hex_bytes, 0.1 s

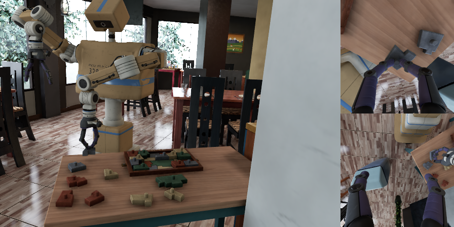R -622 172 1258, 0 100 0, 95 0 -32, 126, tips 0 -74 146, 0 74 147. L -362 465 1190, 0 100 -1, -60 -1 -80, 8, tips 0 12 146, 0 -13 146. Base. Camera 1261, 1 23 97, 100 -5 0

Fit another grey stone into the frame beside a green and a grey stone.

8008008008008008000008008008008008008008CB7CF7C97FC8045E6FFF800800800800800800800800800
